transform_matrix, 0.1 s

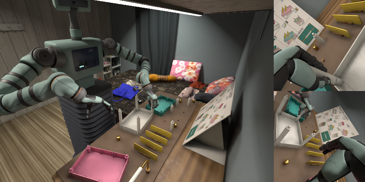R 421 -212 1020, 5 7 -100, 61 78 9, 81, tips 13 -10 103, 18 89 104, 3 90 105. L 488 155 886, 0 0 -100, -99 13 0, 10, tips 13 -25 105, 18 -47 106, 3 -49 105. Base. Camera 852 -509 1374, -53 72 -44, 81 59 -2
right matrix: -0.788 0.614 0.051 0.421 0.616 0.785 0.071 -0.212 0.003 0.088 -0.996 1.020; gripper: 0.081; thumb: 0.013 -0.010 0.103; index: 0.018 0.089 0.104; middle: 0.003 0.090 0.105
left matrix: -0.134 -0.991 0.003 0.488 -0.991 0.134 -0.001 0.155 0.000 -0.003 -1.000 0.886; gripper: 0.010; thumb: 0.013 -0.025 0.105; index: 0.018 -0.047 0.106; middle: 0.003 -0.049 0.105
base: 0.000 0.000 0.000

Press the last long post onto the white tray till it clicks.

right matrix: -0.788 0.614 0.051 0.421 0.616 0.784 0.071 -0.212 0.003 0.088 -0.996 1.020
left matrix: -0.134 -0.991 -0.001 0.488 -0.991 0.134 0.002 0.155 -0.002 0.001 -1.000 0.884; gripper: 0.000; thumb: 0.015 -0.041 0.100; index: 0.017 -0.036 0.102; middle: 0.004 -0.044 0.103
